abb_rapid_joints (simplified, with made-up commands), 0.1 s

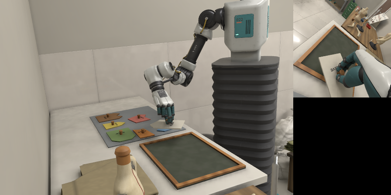R joints 8 25 106 50 -82 -38, 446 -267 102, 1 1 -100, 67 75 1, 6, tips 16 35 125, 24 54 126, 6 57 125, -10 41 60, -21 40 54. Torso joints 434. Base. Camera 1410 165 483, -85 -47 -25, -46 88 -8
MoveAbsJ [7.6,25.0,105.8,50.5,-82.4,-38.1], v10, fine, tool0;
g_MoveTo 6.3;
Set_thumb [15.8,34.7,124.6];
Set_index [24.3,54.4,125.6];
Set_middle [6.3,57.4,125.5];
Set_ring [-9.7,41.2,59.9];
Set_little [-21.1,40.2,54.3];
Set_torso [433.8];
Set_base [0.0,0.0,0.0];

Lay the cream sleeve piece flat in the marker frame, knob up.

MoveAbsJ [7.9,24.8,105.8,51.1,-83.0,-39.5], v30, fine, tool0;
g_MoveTo 0.0;
Set_thumb [16.2,40.8,123.1];
Set_index [22.9,51.5,124.6];
Set_middle [6.1,52.8,123.6];
Set_ring [-9.9,41.5,59.8];
Set_little [-20.8,40.2,54.4];
